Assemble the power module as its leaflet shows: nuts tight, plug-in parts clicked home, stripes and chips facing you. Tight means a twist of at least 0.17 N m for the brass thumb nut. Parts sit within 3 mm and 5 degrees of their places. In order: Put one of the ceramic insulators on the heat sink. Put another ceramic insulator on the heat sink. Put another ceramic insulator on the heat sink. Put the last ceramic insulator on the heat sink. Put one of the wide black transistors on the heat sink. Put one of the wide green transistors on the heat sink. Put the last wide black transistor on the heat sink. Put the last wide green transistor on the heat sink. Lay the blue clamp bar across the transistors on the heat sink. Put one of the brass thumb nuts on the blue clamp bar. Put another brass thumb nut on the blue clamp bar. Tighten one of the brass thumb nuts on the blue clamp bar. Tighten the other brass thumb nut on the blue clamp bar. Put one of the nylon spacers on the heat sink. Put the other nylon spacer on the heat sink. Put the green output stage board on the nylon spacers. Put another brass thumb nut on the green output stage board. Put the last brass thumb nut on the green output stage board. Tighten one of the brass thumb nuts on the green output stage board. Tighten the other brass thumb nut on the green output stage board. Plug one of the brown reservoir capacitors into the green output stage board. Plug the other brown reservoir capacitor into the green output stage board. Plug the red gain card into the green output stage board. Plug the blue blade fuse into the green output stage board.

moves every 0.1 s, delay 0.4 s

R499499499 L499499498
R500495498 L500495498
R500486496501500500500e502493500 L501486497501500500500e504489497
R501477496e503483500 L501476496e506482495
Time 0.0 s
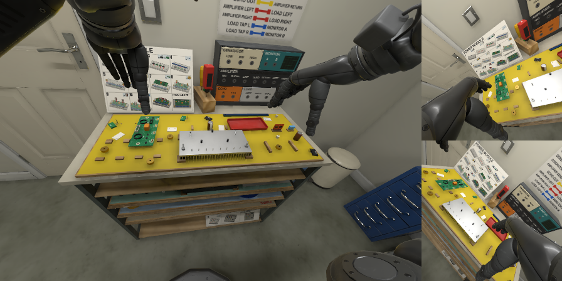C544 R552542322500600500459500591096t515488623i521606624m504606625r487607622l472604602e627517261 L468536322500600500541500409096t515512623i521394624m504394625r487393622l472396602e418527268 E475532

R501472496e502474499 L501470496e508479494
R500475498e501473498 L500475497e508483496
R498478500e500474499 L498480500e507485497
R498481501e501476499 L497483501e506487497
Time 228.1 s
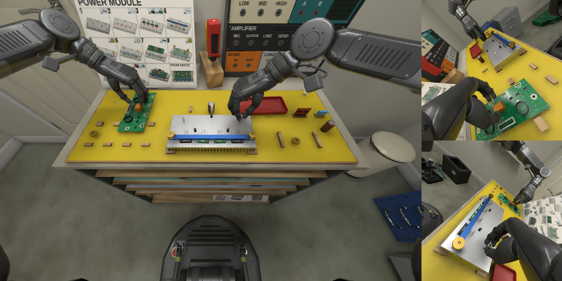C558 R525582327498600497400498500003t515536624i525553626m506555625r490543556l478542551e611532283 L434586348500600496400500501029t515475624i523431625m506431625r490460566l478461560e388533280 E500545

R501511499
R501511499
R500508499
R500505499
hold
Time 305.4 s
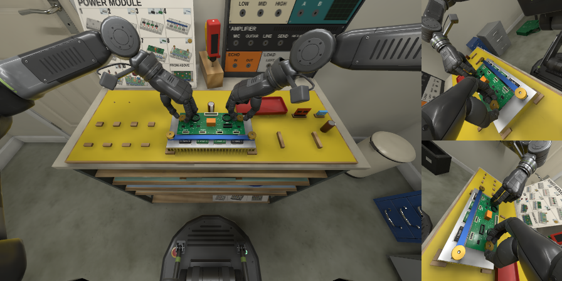C558 R525583326500600499405500532017t514530624i523562625m506563626r490541557l478541552e608513278 L478583327501600500405501532017t514469623i524437625m506437625r490458557l478459551e395542288 E500545

R500499498500520499500e482483495 L499499499500521501500
R500499498501522499500e486489498 L500499499501522501500e519494510
R500499498501524499500e489493500 L500499499501523500500
R500499498501524499500e494500505 L499499499500524500500
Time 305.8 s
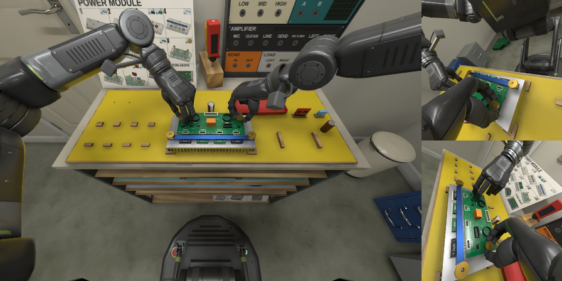C558 R525583326499600499421500561017t514530624i523562625m506563626r490542556l478541551e598496271 L478583327501600499421501561017t514469623i524437625m506437625r490457556l478458551e404544294 E500545

R500500499500524499500e500508510 L499499499500524500500
R500500499500528499500e501514515 L499499499500527501500e524496509
R499500499500539499500e496521525 L500499499501539501500e532482509
R499499499500551499500e484524533 L500499499501551501500e541464506
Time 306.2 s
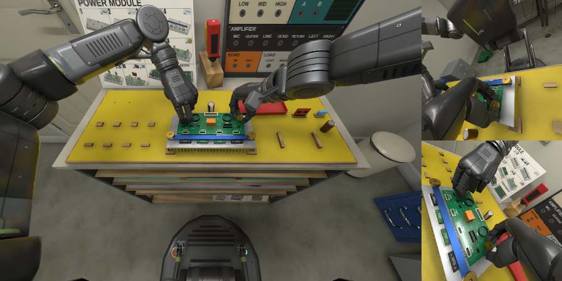C558 R525583326499600499444500583017t514531624i523562625m506564626r490542556l478541551e592490269 L478583327501600500444501583017t515469623i524438625m506438625r490457556l478458551e412542298 E500545

R500499499500557499500 L500499499500557500500e543456502
R499499499500553498500 L499499500500552500500t500494499i499503499m500503499e534467499
R499499498500532498500e468500513 L499499499500532500500t500495499
R499499498500511499500 Lt500496499
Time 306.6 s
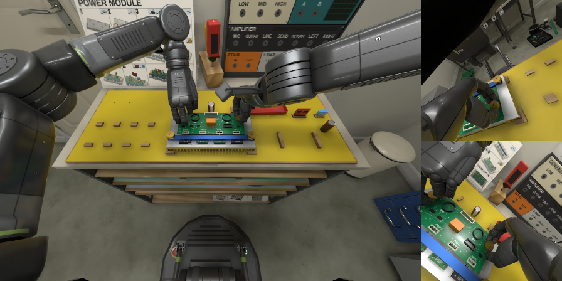C558 R524583326499600499494501600017t514531624i523562625m506564626r490542556l478541551e592495275 L479584327500600500495500600017t514470623i524438625m506438625r490457556l478458551e422539302 E500545

Lt501494498
Lt501493498
Rt501506499i500496499m500494498r500501500 Lt500495499
Rt500502500i500499500m500498500r500501500 Lt500499500i500501500m500501500
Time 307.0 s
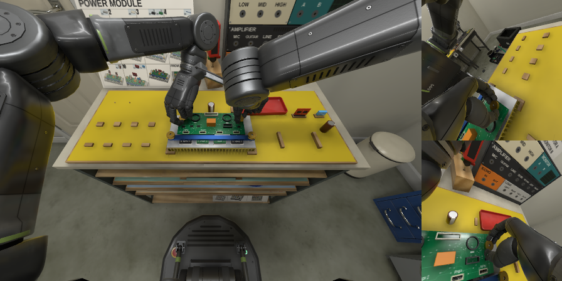C558 R525583326499600500551501586017t515531624i524563625m506564626r490542556l478541551e579497284 L479584327500600499552501586017t514470624i523438625m506438625r490457556l478458551e435526302 E500545

R499499499500498500500t500499500i500501500m500501500r500499500 L500498499500498500500t500501500i500499500m500499500
R499498499500497500500t500499500i499502500m500501500r500499500 L500498500500497500500t500501500i500498500m500498500
R500498499500492500500t500498500i500502500m500502500 L500498499500492500500t500502500i500498500m500498500e498500499
R500498499500473500500t500497500i500502500m500502500 L499498499500473500500t500503500i500498500m500498500e490500498
R500498499500454500500t500496500i500503500m500503500 L499498499501454500500t500502500i500498500m500498500
R501499499500444500500m500503499r500499502l500499501e554518484 L499499499500445500500i500498500m500497500r500501502l500501501e468502494
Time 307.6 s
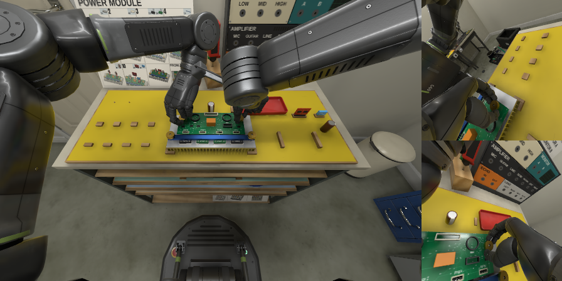C558 R524583326500600500551500586019t515530624i524564626m506565626r490542556l478541551e579497284 L479583327500600499551501586019t514471624i524437625m506437625r490457556l478458551e435526302 E500545

R501499499501445500500i500502500r500499504l500499503 L500499499500445499500t501501500i500498500r500501504l500502504
R501498498501451500500l501498506 L499499498500452499500i500498500m501498500l501503504
R500499498501458501500r500500506e528519490 L499499498500459499500t501501501r500501506l501501505
R500498500500463501500 L499498499500463499500r500500504e466508488
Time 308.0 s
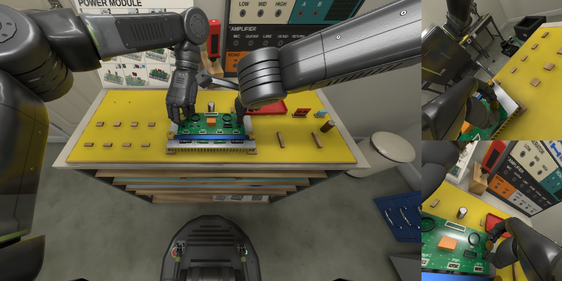C558 R524583326500600499527501596024t515528624i524566626m506567626r490542556l478541551e589500282 L478583327500600500526501596023t514473624i524435625m506435625r490457556l478458551e431526301 E500545

R500498501500464501500r500500504l500500502e521530501 L499498499500463499500r500500503l500500503
R500499500500464501500m500499500l500500502e522548508 L499499499500464499500r500500502e468505484
R501500499500464500500r500500502e517555513 L500499499500464500500r500500502l500500502
R501500499501460500500l500500502e507555516 L500499498500461500500
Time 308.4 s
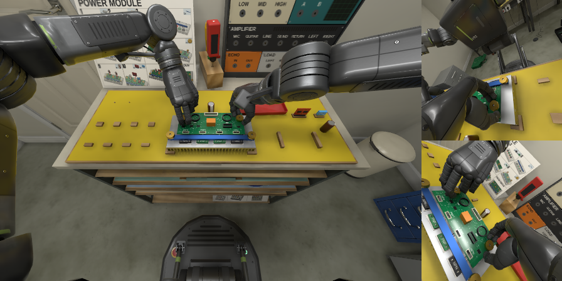C558 R524583326501600499449501586028t515525624i524568626m506569625r490540561l479539556e606507276 L478583327500600500449500586028t515475624i524432625m506432625r490459560l478461555e416526297 E500545

R501499500501455500500e496556521 L500498498501456500500r500500501l501500501
R501499500500453500500 L499498498501454499500m500499500r500501501
R500499499500454500500 L500498498500455499500
R499499499500456500500 L500499499500457499500e497464478
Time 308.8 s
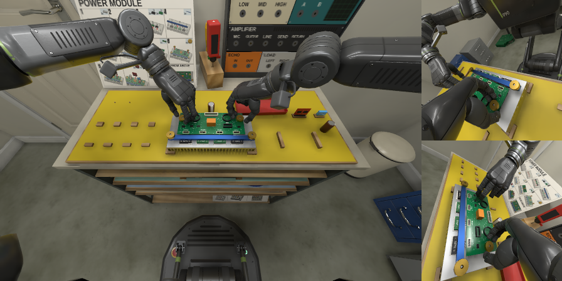C558 R525583326501600499413501550028t515525624i524568626m506569625r490540565l478539559e614524278 L478583327500600499413500549028t515475625i524432625m507432625r490459564l478461558e402528290 E500545

R499499499500461500500 L501498499500461499500
R500499500500469500500 L501498499500469500500
R500499500500476500500 L501499498500476500500
R500499500500478500500 L501499499500478500500e532457489
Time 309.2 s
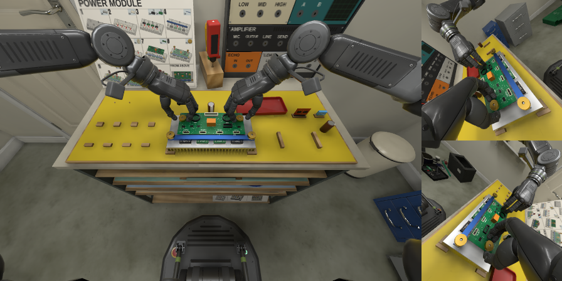C558 R525583326501600500401501487028t515525624i524568626m506568625r490540566l478539560e610541287 L478583327500600500401500486028t515475625i524432625m507431625r490460566l479461559e393520280 E500545

R500499499500479500500 L501499499500478500500e536459489
R500499499501478500500e482494510 L500498498500478501500e530471492
R500500499501477499500 L500499498500477500500e518487497
R500498500500476499500 L500499500500475500500e507498503
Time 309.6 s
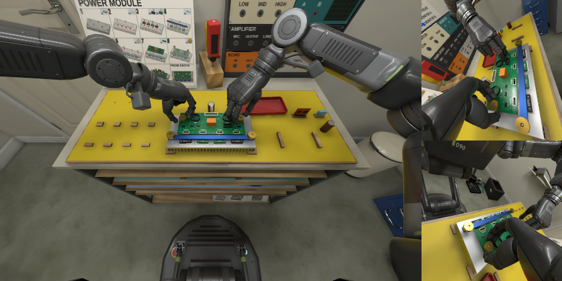C558 R525583327500600500418500443028t515525624i524568626m506568625r490540566l478539560e600543294 L478583327501600500418501443028t515475625i524432625m507431625r490460566l479461559e399503273 E500545

R500499499500476499500 L501499500500475500500e500507509
R499499499500475500500 L501499500501474500500e497512512
R499500499500468500500e473491509 L501499499501467500500e500517519
R499499500500456500500e465474508 L501499499500455500500e508523529
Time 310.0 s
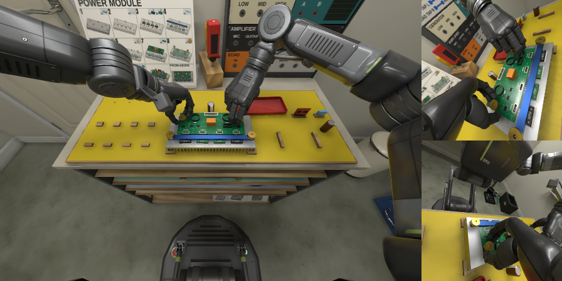C558 R525583327500600501441500419028t515525624i524568626m506568625r490540566l478539560e592542298 L478583326500600500440500420028t515475625i524432625m507431625r490460566l479461559e410490270 E500545

R499498500501448500500e461459504 L500498500500447500500
R500499499501444499500e462459500 L500500499500444500500e546500523
R501498498500456499500e473473498 L502498499500456500500
R501498498499477500500 L502499498500477500500
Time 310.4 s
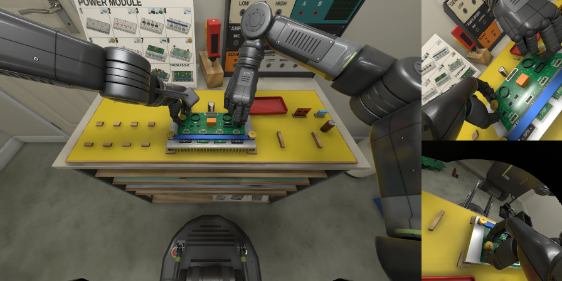C558 R525583326500600500471500404028t515525624i524568626m506568625r490540566l478539560e583540301 L479583326500600501470501405028t515475625i524432625m507431625r490460566l479461559e410495275 E500545

hold
hold
hold
hold
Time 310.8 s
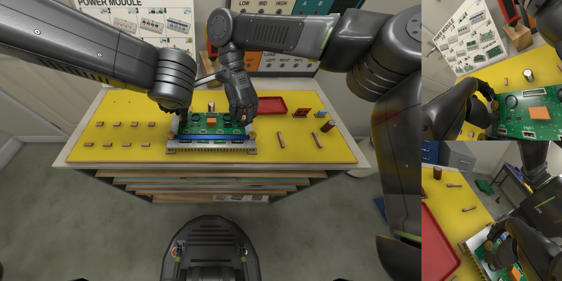C558 R525583327500600500548500412028t515525624i524568626m506568625r490540566l478539560e569526302 L479583327500600501548501412028t515475625i524432625m507431625r490460566l479461559e424497284 E500545

R500499499501501500500t500502500i500497500m500497500 L500499499500501500500t500496500i500502500m500502500
R500499499501502500500t500505500i500494500m500495500 L500499499500502500500t500494500i500504500m500505500
R500499499500503500500m500495500 L500499499500502500500t500494500
R500499499500503500500t500504500i500494500m500495500 L500499499500502500500t500499500i500504500m500505500
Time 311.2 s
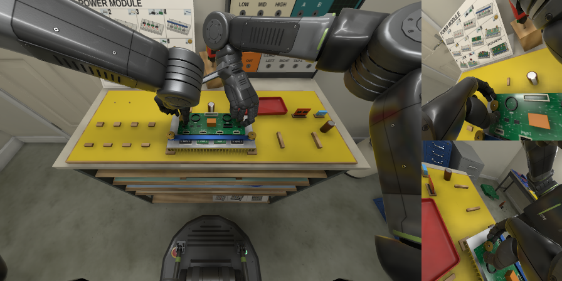C558 R525583327500600500553500415028t515525624i524568626m506568625r490540566l478539560e569526302 L479583327500600501553501415028t515475625i524432625m507431625r490460566l479461559e426497284 E500545

R500499499500502500500t500499500i500494500m500495500 L500499499500503500500i500504500m500505500
R500499499500506500500t500501500i500499500m500499500 L500499499500506500500i500504500m500502500
R500500499500525500500t501506499i499498499m500499499r500500499l501500499e508501499 L500500499500524500500t501494499i499500500
R501500499501544500500t501511497i499496498m500497498r500500497l501500497 L500500499500545500500t501489497i499502499m500502498r500500498l500500498
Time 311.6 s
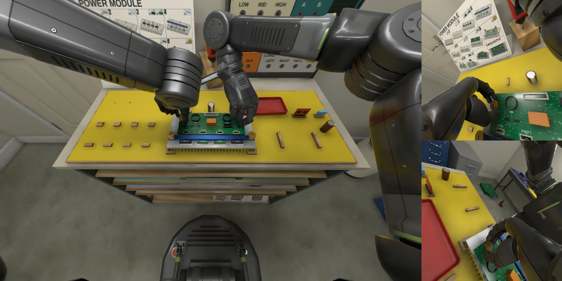C558 R525583327500600500550500414020t515528625i524563626m506563625r490540566l478539560e569526302 L479583327500600501551501414020t515471625i524435625m507436625r490460566l479461559e426497284 E500545

R501499499500554500500t502512497i499495498m499496498e529501494 L500499498500555500500t501487496i499504498m500504498r500500497l501500497
R500499499500554501500i499495498m499494498r500500497l501500497 L500499498500554500500t500489497e444531488
R501499499500549501500r500500497l501501497 L500499499501548500500i499506499r500500497l501499497
R501499499500543501500t501509498i499495499 L499499499501542499500r500500497
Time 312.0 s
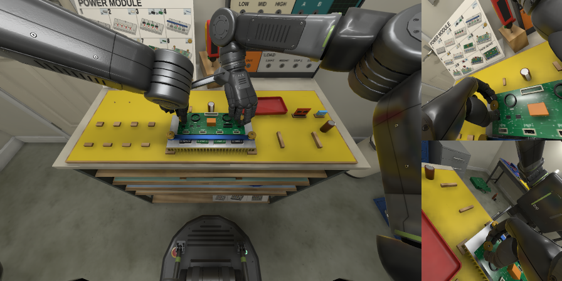C558 R525583326500600500528500404019t514528625i524562626m507563625r490540566l479539559e570525301 L479583327500600500528500404019t515470625i524436626m506437625r490460566l479461559e421497283 E500545

R501499499500537500500t502511497r500500497l500500498e532504487 L500499499500538500500l500500498
R501499499500536500500t501509498m500495498l500500498 L500499499500537500500m500505498r500499497l500500498
R501499498500535500500t502510498m500494498r500501497l500500498 L500499499500536500500e484532504
R501499498500535501500l500501498 L500499499500535499500r500499497l500499498e486545510
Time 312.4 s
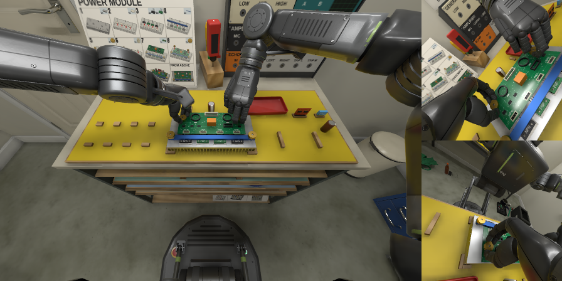C558 R525583326500600500456501410017t515530624i524561625m506562625r490540561l479540555e585525298 L479583326500600500456500410017t516469624i524436626m507437625r490460562l479460556e399508278 E500545

R501499499500538501500t502511497r500501498 L500499499500538500500e491551514
R501499499500542500500r500501498l500501499 L500499499501542500500e501554519
R501499498501544500500 L500499499501545500500t499492498i500505498m500504499r500499499l500499499e511546522
R501499498501546500500 L499499499500547500500r500499499
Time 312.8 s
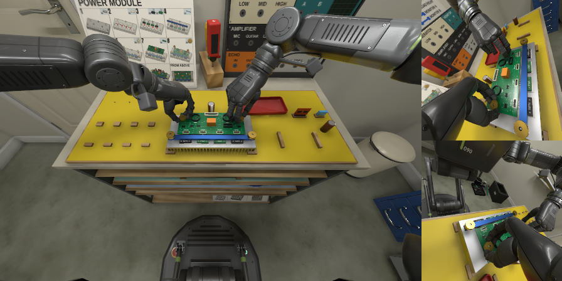C558 R525583326501600500417501444017t514530624i524561626m506562625r490541558l479540553e597526292 L479583327500600500417500444017t515469624i523436626m507437625r490459559l479460553e391517277 E500545

R500500498500547500500r499501499l500501499e499459476 L500499499500548500500r500499499l500499499
R500500498500541500500 L500499499500542500500m499505498r500499499
R500499498501530499500 L500499499500531500500t500491498
R500500498500523499500 L500499499500524500500m500505498
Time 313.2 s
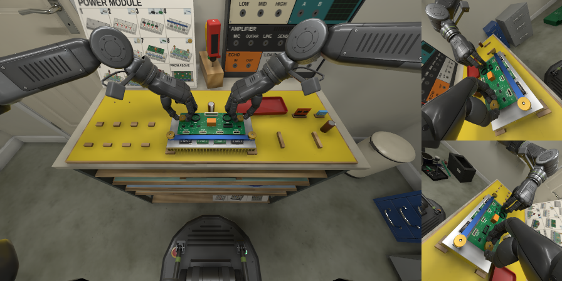C558 R525583326500600500400500495017t514530624i524561626m506563626r490542557l478541552e607520282 L479583327501600500400501494017t515469624i524436626m507437625r490459557l478459552e391538283 E500545

R500500498500522499500e468463489 L500499499501522500500e519499511
R501500498500521499500e475474492 L500499499501521501500
R501499498500521499500e482484496 L500499499500521501500
R501500498500523499500e484488498 L500499499500522500500e521496510
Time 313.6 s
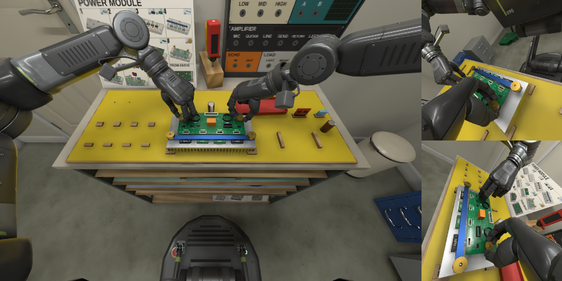C558 R524583326500600500416500554017t514530624i524561626m506563626r490543556l478542551e604503274 L478583327501600499416501554017t515469624i524437625m506437625r490457556l478458551e401543292 E500545

R500500498500524498500t504509498i499495498m500492497r500501500e486492501 L500499499500524500500
R500500498501525498500e493500506 L500499499501525501500
R501500499501526499500e498507510 L500499499500525501500
R501500499501534499500e496512517 L500499499500533500500e528493509
